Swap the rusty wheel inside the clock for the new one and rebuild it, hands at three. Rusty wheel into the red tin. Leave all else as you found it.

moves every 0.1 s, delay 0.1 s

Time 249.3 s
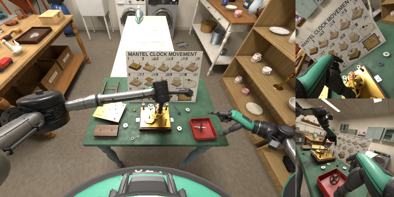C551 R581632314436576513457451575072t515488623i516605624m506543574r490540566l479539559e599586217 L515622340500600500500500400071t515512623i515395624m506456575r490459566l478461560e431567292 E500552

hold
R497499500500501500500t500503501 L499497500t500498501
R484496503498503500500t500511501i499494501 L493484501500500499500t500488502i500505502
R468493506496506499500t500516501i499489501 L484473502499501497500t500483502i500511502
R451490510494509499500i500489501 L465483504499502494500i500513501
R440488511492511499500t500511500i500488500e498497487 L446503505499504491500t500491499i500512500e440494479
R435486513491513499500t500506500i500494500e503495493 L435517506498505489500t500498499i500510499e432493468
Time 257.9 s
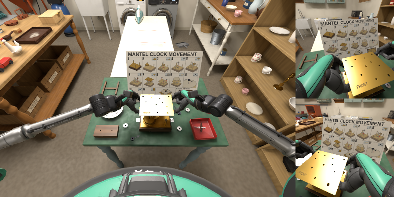C551 R529620332443582501501500600036t513512624i513583625m506543573r490541564l479540558e611575241 L490620333558581500501500400036t512489624i514418626m506457573r490459564l479461559e391571261 E500552

hold
hold
hold
hold
R496499498 L503498497501500500500
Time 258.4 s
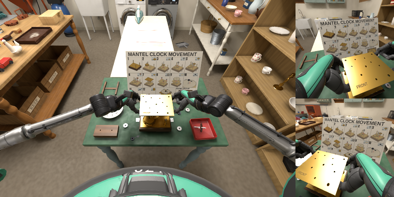C551 R529621332443582501501500600036t513512624i513583625m506543573r490541564l479540558e610575241 L490620333558581500501499400036t512489624i514418626m506457573r490459564l479461559e391571261 E500552

R496500497501498501500 L503499495
R497503497 L503502496500499501500
R497506497 L503505498500500500500
R497511498 L503510499
R496514499 L503514499
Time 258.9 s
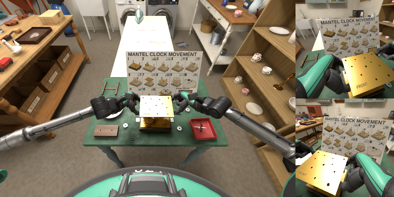C551 R529624332443582501500499600036t513512624i513583625m506543573r490541564l479540558e610576241 L490623332557582501502500400037t512489624i514418626m506457573r490459564l479461559e392572260 E500552

R497515499 L503515499
R497514499 L503514499
R497509499 L503509499
hold
hold
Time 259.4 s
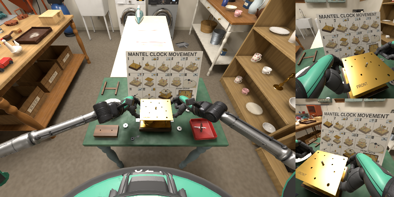C551 R529630332443582500500499600036t513512624i513583625m506543573r490541564l479540558e608578241 L490629332557582501502500400037t512489624i514418626m506457573r490459564l479461559e393575259 E500552

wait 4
R496500498 L503500500
R496502498 L503502500
R496504498500500501500 L503504499500501500500
R497505499 L503504499
R497505499 L503505499
R497505499 L504505499
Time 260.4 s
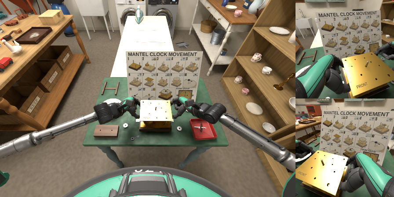C551 R529632332442582501500499600036t513512624i513583625m506543573r490541564l479540558e607579240 L490631332557582501502500400037t512489624i514418626m506457573r490459564l479461559e394575258 E500552

hold
L503500499
hold
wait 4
R500498499 L499498499
R504498499 L496498499e495494501
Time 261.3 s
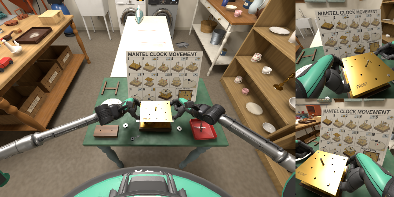C551 R529633332442582501500499600036t513512624i513583625m506543573r490541564l479540558e607579240 L490632332557582501502500400037t512489624i514418626m506457573r490459564l479461559e394576258 E500552

R507498499 L493498500
R509498499t502499500 L491498500
R509495500 L492494500
R507491499t501498500i501501500m500500502r500500502l500500501 L492490500
R504481500 L496481500t501501500i500498500m500500501r500500502l500500501
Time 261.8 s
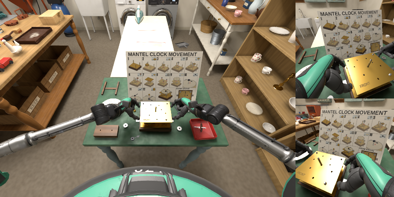C551 R533632332442581501500499600037t515511624i515583625m506543573r490541564l479540558e610576240 L487631332557582501501500400038t514490624i515417626m506457573r490459564l479461559e391572258 E500552

R502475500 L498475500
R500480500l501499501 L500481500m500500501
L500492500
hold
hold
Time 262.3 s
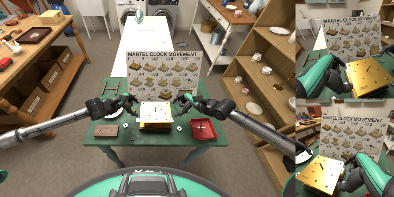C551 R533624332442582501500499600039t515509624i515584625m506543574r490541566l479539560e612573240 L486623332557582501501500400040t515491624i515416626m506457574r490459566l478461560e389570258 E500552

hold
Lt500503500i501497500m500500504
Lt500509501i504492501m499498520
Lt500515500i505483499m499477542
Lt500517499i506483498m500445545
Lt500512498i506488498m501447530
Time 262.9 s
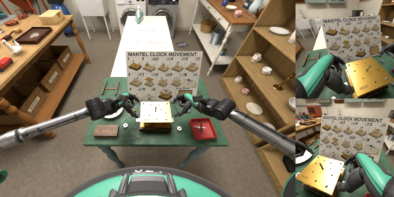C551 R533624332442582501500499600039t515509624i515584625m506543574r490541566l479539560e612573240 L486623332557582501501500400072t515505624i520400625m505436616r490459566l478461560e389570258 E500552

Lt500508498m501463509
Lt500503499i502498500m501482500
hold
Lm500494500
hold
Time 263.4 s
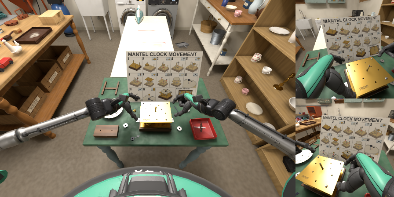C551 R533624332442582501500499600039t515509624i515584625m506543574r490541566l479539560e612573240 L486623332557582501501500400096t515512623i524394624m506394625r490459566l478461560e389570258 E500552

hold
hold
L492505494498490510500t500490502i500504501m500505500
L484512488496480520500t500484502i500510501m500510500
L479518485494474526500t500484501i500512501m500512500e519520505
L478524485491473527500t500488500i500512500m500512500e527522512
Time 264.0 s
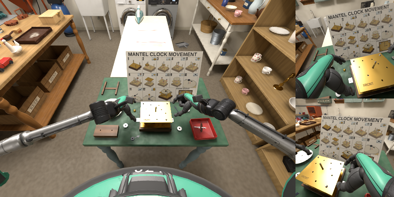C551 R533624332442582501500499600039t515509624i515584625m506543574r490541566l479539560e613573240 L480628328538592506523497403080t515498625i524404626m506403625r490459566l478461560e393574258 E500552

L478527486490473527500t500490500i500511500m500512500e534524515
L479528487490474526500t500488500i500511500m500512500e537523514
L485525491493481519500t500491500i500511500m500512500
L492520495496490511500t500491500i500511500m500512500
L497512497498496505500t500497500i500510500m500510500
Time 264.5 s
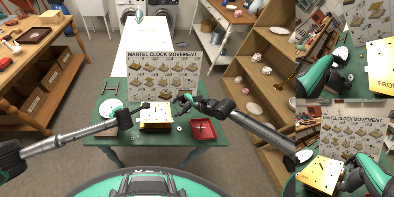C551 R533625331442582501500499600039t515509624i515584625m506543574r490541566l479539560e612573240 L470641322502600500557499418047t515483625i524421626m506421625r490459566l478461560e406584263 E500552

Lt500498500i500505500m500505500
Lt500497500i500503500m500503500
Li500502500
Lt500492499i500506499m500504499r500500498l501500498
Lt500498500i500501500m500501500r500501500l501500500
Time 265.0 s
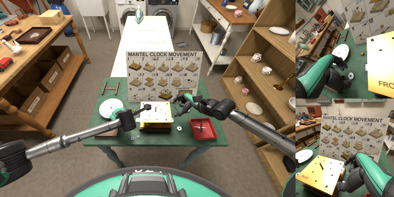C551 R533625332442582501500499600039t515509624i515584625m506543574r490541566l479539560e612573240 L470642322500600500557500418035t515478625i524429626m506428625r490459566l479461559e408584263 E500552

Lt500501500i500499500
Lt500503500r500500501l500500501
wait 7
L500508500
L500515499
L500517499
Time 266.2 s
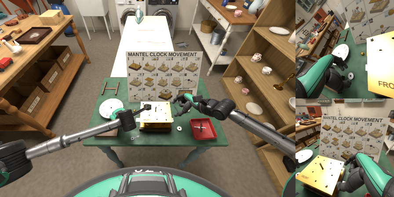C551 R533625332442582501500499600039t515509624i515584625m506543574r490541566l479539560e612573240 L470645322500600499557500418036t515479624i524428626m506428625r490460566l479461560e408585263 E500552

L500513499
L500511500
L500510500
L500506500
hold
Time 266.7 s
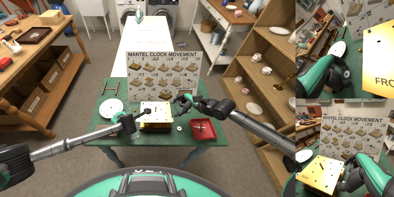C551 R533625332442582501500499600039t515509624i515584625m506543574r490541566l479539560e612573240 L470651322500600499557500418036t515479624i524428626m506428625r490460566l479461560e409586262 E500552

hold
Lt500497500i500503500m500502500
Lt500495500i500506500m500505500
hold
Lt500496500i500506500m500505500
Lt500496500i500506500m500505500
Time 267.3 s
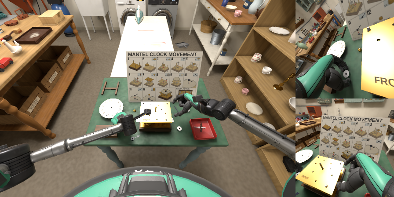C551 R533625332442582501500499600039t515509624i515584625m506543574r490541566l479539560e612573240 L470651322500600500557500418026t515474624i524433626m506433625r490460566l479461560e409586262 E500552

Li500506500m500505500
Lt500496500i500506500m500505500
Lt500501500i500501499m500505500
Lt500496499i499503499m500501499
Lt501490497i499505498m500502498r500500498l500500498
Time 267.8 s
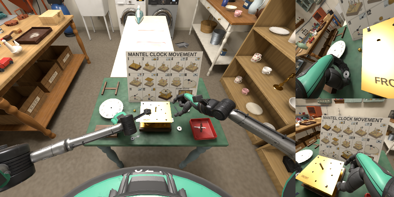C551 R533625332442582501500499600039t515509624i515584625m506543574r490541566l479539560e612573240 L470651322500600500557500418020t515474625i524438626m506439626r490460566l479461560e409586262 E500552

Lt501485496i499506498m500503497r500500497
Lt501489498m500503499l501500497
Lm500504499r500500497
Lr500500497l501499498
Ll501500498
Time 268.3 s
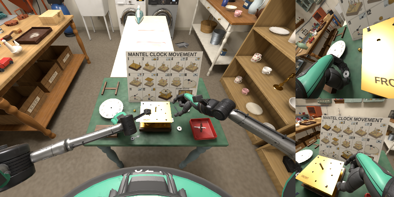C551 R533625332442582501500499600039t515509624i515584625m506543574r490541566l479539560e612573240 L470651322500600500557500418018t515471624i524439625m506438625r490460562l479461556e409586262 E500552

Lr500500497l500500498
hold
Lr500499497l500500498
R508497500501498497500 L501496500
R523493501501496491500 L501490501r500499498l500499498
R539488503502494485500 L505480505500498500500
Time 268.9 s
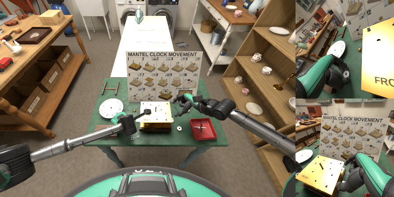C551 R535624332444583500498498600039t515509624i515584625m506543574r490541566l479539560e615570240 L470650322500600500557500418018t515471624i524439625m506438625r490459558l479460553e409586262 E500552

R551485504502493481500 L512471511500494500500e512499515
R557483504503492479500 L521463517500491500500t501490497r499499499l500499499e523500522
R559483503503491478500 L526456523500489500500e532499527
R558483503502491478500 L529454526500487500500e540497529
R555484503502492479500 L530456528500486500500i499506499r500499499e546494531
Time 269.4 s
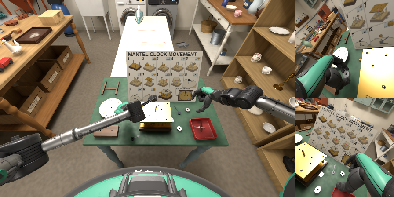C551 R563617333476597499484497599039t515509624i515584625m506543574r490541566l479539560e624548240 L478633330500600500568500426018t515471624i524439625m506438625r490458557l478459551e421585273 E500552

R545487503502493482500 L532465529500485500500e550490529
R532491502501495487500 L533477529500485500500t501489497m500505498r500499499e548481532
R518494501501497493500 L527491524500487500500t501488497i499507498e537477528
R508498500500499497500 L516505515501492500500t501486496i498508497m500506497e522486516
R501499500500500499500 L506510507
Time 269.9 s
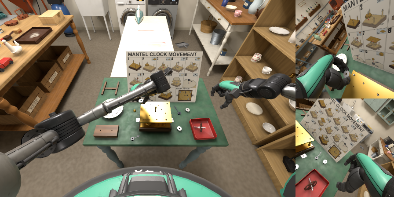C551 R582612334499600501474499597039t515509624i515584625m506543574r490541566l479539560e626539238 L493621343500600499584500445018t515471624i524439626m506438625r490457556l478459551e441578286 E500552

R499499500 L501506501500499500500
L499501500500500500500t501489497i499507498m500504499
Lt500491498i499506499m500503499
L500500500
Li499506498
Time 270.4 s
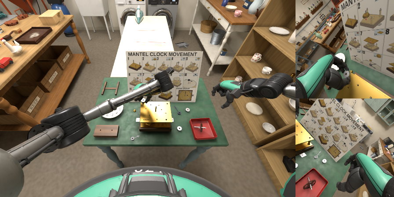C551 R582612334500600501474499597039t515509624i515584625m506543574r490541566l479539560e626540239 L494623344500600500584500446018t515471624i524439626m506438625r490457556l478459551e442578286 E500552

hold
hold
hold
L499502499
L499504499
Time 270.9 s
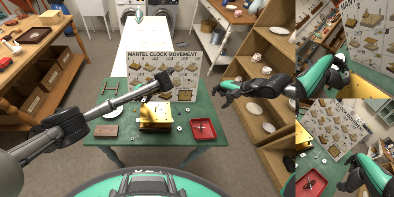C551 R582612334500600500475499597039t515509624i515584625m506543574r490541566l479539560e626540239 L494623344500600500584500446018t515471624i524439626m506438625r490457556l478459551e442578286 E500552

L499506499
L499506499
L499507499
L500507499t502490498
hold
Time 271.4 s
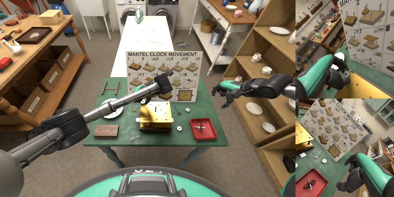C551 R582612334500600500475499597039t515509624i515584625m506543574r490541566l479539560e626540239 L494626344500600500584500446018t515471624i524439626m506438625r490457556l478459551e442579285 E500552

hold
Lt501488496i499506498m500505498
Lt501487496i499507498
Lt501486496i498508498
hold
L499501500
hold
L500502499
L501502499500511500500
L501501500500532500500
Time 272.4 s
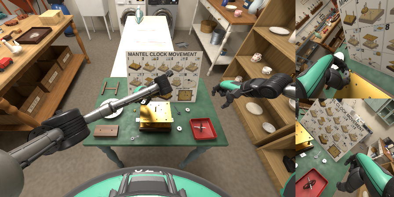C551 R582612334499600501475499597039t515509624i515584625m506543574r490541566l479539560e626540239 L494627344500600500584500445017t515471624i524439626m507438625r490457556l478459551e441579285 E500552

L500501500499549500500e451493498
L500501499499556500500
L500502499499557500500
L500502499499557500500e449481494
L500502499499557500500
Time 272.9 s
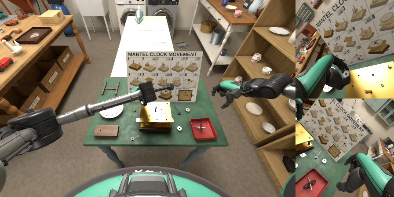C551 R582612334500600501474499597039t515509624i515584625m506543574r490541566l479539560e626540239 L494627344499600500504500400017t516471624i524439626m506438624r490457556l478459551e417573283 E500552

R500500500 L500502499499557499500
L500502499499555499500e472474501
L500502499499551499500e482470507
L500502499499547499500
L499502499499544499500
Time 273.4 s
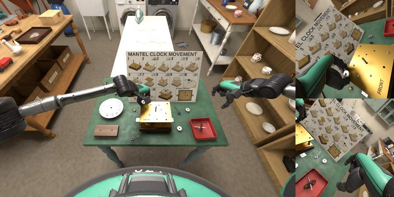C551 R582612334500600501475499597039t515509624i515584625m506543574r490541566l479539560e627540239 L494627344499600499424499436017t516470624i524439626m506438624r490457556l478459551e405560285 E500552

L499502499500542499500
L499502500500543500500
L499502500499546500500
L500501500499549500500
L500502500499552499500
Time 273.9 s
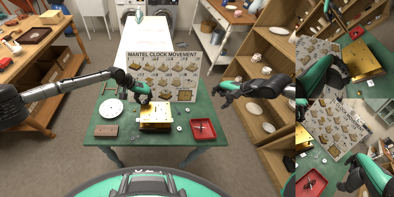C551 R582612334500600501475499597039t515509624i515584625m506543574r490541566l479539560e626540239 L494627344499600500400499499017t516470624i524438626m506438624r490457556l478459551e414559291 E500552

L500501499499552499500t500490497i499506498m500504499
L500501499499536500500t500497499i500502499m500501500
L500501499500513500500t500501500i500499500m500499500
L499501500500483501500t500501500i500498500m500498500e482499495
L499501500500460500500t500501500i500498500m500497500
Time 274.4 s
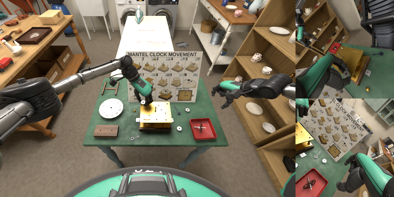C551 R582612334499600500475499597039t515509624i515584625m506543574r490541566l479539560e626540239 L494627343500600500411500546021t516473624i524437626m506437625r490457556l478459551e424559295 E500552

L499501499500449500500t500502500i500497500m500497500
L499500499501449499500t500504500i499494500m500495500r500501501l500501501e459494483
L500500500501451500500t499503500i499492500r500501502l500501504
L501500500500455499500i500492499r500502506l500501503e479500487
L503500499500456499500t499500500r500501504l501501506e488521481
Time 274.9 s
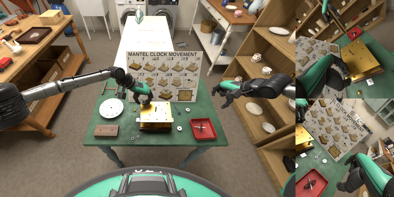C551 R582612334500600501474499597039t515509624i515584625m506543574r490541566l479539560e627540239 L494627344499600500405499470030t516476624i523431626m506432625r490458557l478460553e407557288 E500552

L502500499501454499500i501499500e498540474
L500500500501450500500i500502500r500500502l501501504e508543475
L499499500501446500500r500500502l500500502
L499499501501443501500i500499500r500501505
L500500501501442501500t501494499i500501500m500502500r500500503
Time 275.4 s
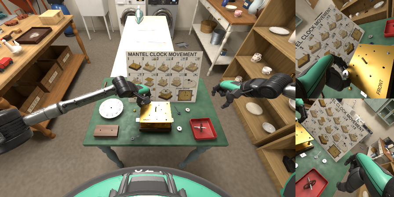C551 R582612334500600501474499597039t515509624i515584625m506543574r490541566l479539560e627540239 L494627343501600499469500405031t515476624i524429625m506431625r490460563l478461559e411575278 E500552

L501500501500443501500t500500501i500500501m500500501r500500503l501500501
L501501500500443501500t500498500i500501500m500501500r500500501l501500500e550518505
L500500500500443501500i500501500m500501500
L500500499500443501500t500495500i500506500m500505500
L500500498499445501500i500504500
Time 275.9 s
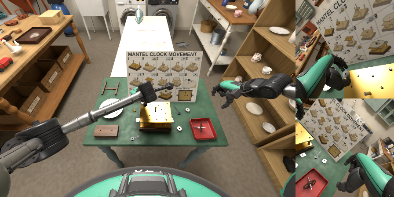C551 R582612334500600500475499597039t515509624i515584625m506543574r490541566l479539560e626540239 L494627344502600500554499416027t515473624i524430625m506433625r490460566l479461559e435584279 E500552

L500500498499463502500t500501500i500505500m500505500
L500500498499484502500i500505500m500505500
Li500505500m500501500
L500500499499502500500i500505500
L500500499499519500500t500499500i500501500m500502499e479499501
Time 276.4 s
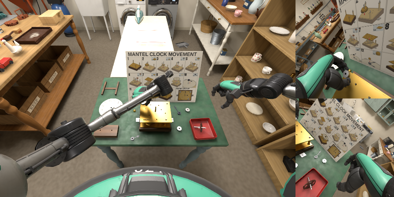C551 R582612334500600500475499597039t515509624i515584625m506543574r490541566l479539560e626540238 L494627343500600500584500446022t515474624i524437626m507437626r490460566l479461559e446584279 E500552

L500500500500540500500t501494499i499503499m500505499r500500499
L500500499500553500500t501488498i499505498m499507498r500500497l500500498
L500500499499556500500t501485496i499507497m499508497e444490495
L500500499499556500500r500500497l501500497
L500500499500556500500i499509497m500509496r500500497
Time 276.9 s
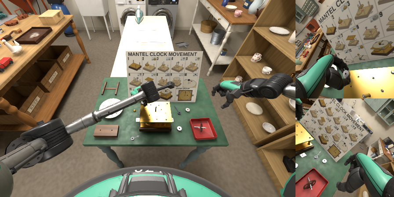C551 R582612334500600501474499597039t515509624i515584625m506543574r490541566l479539560e627540239 L494628344499600500515500401017t515471624i524438625m506439625r490460563l479460557e422581278 E500552

L500500499500556499500m500508497l501500498e456478498
L500500499499556499500r500500497l500500498
L500500499499554499500i498508498l500500498
L500500499499551499500
L500500499499548499500r500499497l500499498
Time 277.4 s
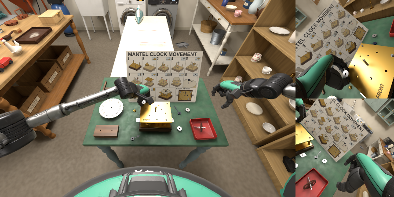C551 R582612334500600500475499597039t515509624i515584625m506543574r490541566l479539560e627539238 L494627343499600500428500431017t515471624i524438625m506438626r490460560l479460554e407569280 E500552

L499501500499546500500e503480516
L499500500499545500500
L499500500499547500500r499499499l500499498
L499500500498550500500
L499500500498553500500
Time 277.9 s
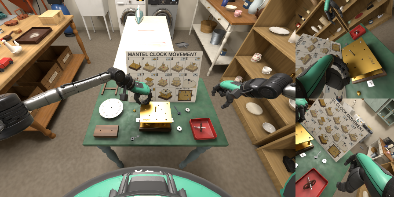C551 R582612334500600501475499597039t515509624i515584625m506543574r490541566l479539560e626540239 L494628344500600501400500496017t515471624i524438625m506439625r490459557l478459552e414564288 E500552

L500500500499553500500t500490497i499506498m500507497r500499499
L500500500500537500500t500496499i500502499m500503499r500499500
L500500500500515500500t500501500i500499500m500499500r500501500l500500501
L499500500500485500500i500498500m500498500r500501501
L499500500500461501500t500501500i500498500m500497500e461504484
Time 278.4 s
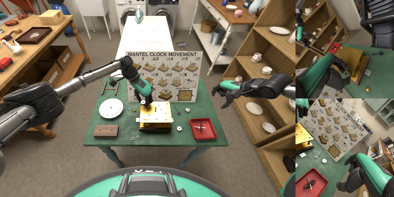C551 R582612334499600500475499597039t515509624i515584625m506543574r490541566l479539560e626540239 L494628343500600500415500552020t516473624i524437625m506438625r490459557l478459551e425563293 E500552

L498500499500448500500t500501500i500497500m500497500
L499500499501445500500t500504500i500494500m500494500r500500501
L500500499501447499500t500503500i500494500m500493500r500501503l501502503
L502500499501450499500i500495500m500494500r500501506l500501503e479512479
L501501500500452499500m501497500l501502505
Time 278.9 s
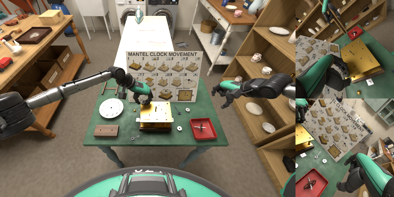C551 R582612334499600501474499597039t515509624i515584625m506543574r490541566l479539560e626539239 L494627343499600500408499461031t515476624i524431625m506430625r490460560l478460554e407565284 E500552

L501500500500452500500m501500500
L500500500501450500500r500500502l501501504
L501500500502447500500m500501500r500500502l500500502
L501500501502445500500i500500501l500500502
L501500501501443501500t500498500i500499500r500499502
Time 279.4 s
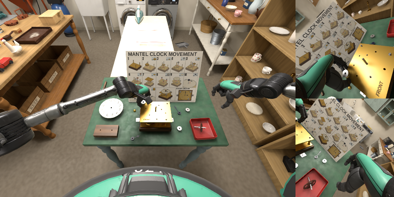C551 R582611334500600501475499597039t515509624i515584625m506543574r490541566l479539560e627539239 L494627343501600499472500404031t515476624i524429625m507430625r490460565l479461559e412576278 E500552

L501500501501443501500t500493499i499503499m500503499r500499500l500500499
L501499500501443501500t500500501i500501500m500501500r500500501l501500500
L501499500500443501500t500499500i500503500m500503500e556511505
L501499500500443501500t500502501i500503501m500504501l500500501
L501499499500448501500t500501500i500505500
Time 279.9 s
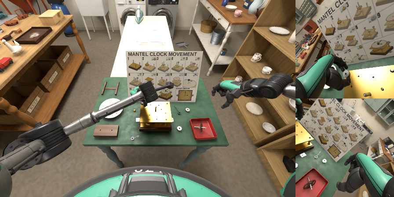C551 R582612334500600501475499597039t515509624i515584625m506543574r490541566l479539560e626540239 L494627344501600500565499424026t515474624i524432625m507433625r490460566l479461559e437584279 E500552

L501500498500467501500i500505500m500505500
Li500506500m500506500
L499500499500498501500i500505500m500501500
Lt501497500i500501500m500502499
Lt501492499i499502499m499503498r500499498l501500499
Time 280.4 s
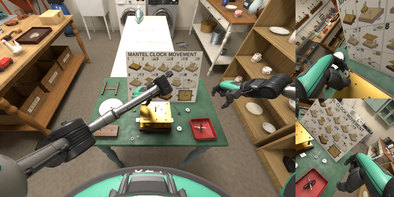C551 R582612334500600500474499597039t515509624i515584625m506543574r490541566l479539560e626540239 L494628344500600500584500446023t515475624i524438626m507437626r490460566l478461560e446584279 E500552

Lt501487497i499505498m499506497r500500497l501500497
Lt501486496i499507497m499507497
Lt501486496i499509497m500508497r500500497l501500497
Lt501488497r500500497l501499497
L500499500500513500500r500500497
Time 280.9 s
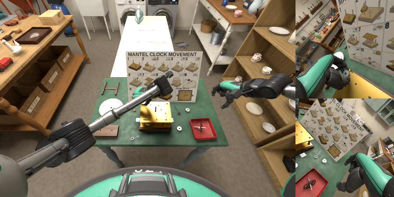C551 R582612334500600500475499597039t515509624i515584625m506543574r490541566l479539560e626540239 L494628343500600500584500446018t515470624i524437625m506438625r490460563l479461556e446584279 E500552

L501499500500534500500r500500497l500500498e464500499
L500500500500550500500r500500497l500500498
L500500500500556500500
L500500500499556500500e445487496
L501500500499556500500r500499498l500499499
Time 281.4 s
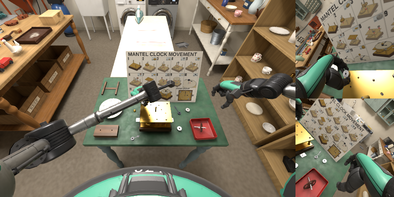C551 R582612334500600501474499597039t515509624i515584625m506543574r490541566l479539560e627540239 L494628344500600500521500402018t515471624i524438625m506439625r490460559l479460553e424582278 E500552

L501500499499556500500
L500500499500556499500
L500500499500555499500r499499499l500499499e470473505
L500500499499552499500
L500501499499549499500
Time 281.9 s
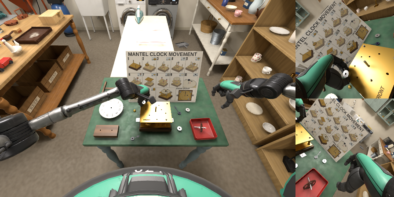C551 R582612334500600500475499597039t515509624i515584625m506543574r490541566l479539560e627539238 L494627343499600500432499427018t515471624i524438625m506438625r490459557l478459551e407570279 E500552

L500501499499547499500t501487496r500498499e500479516
L499500499499547499500
L499500500499549500500
L499500500499552500500
L500500500499554500500
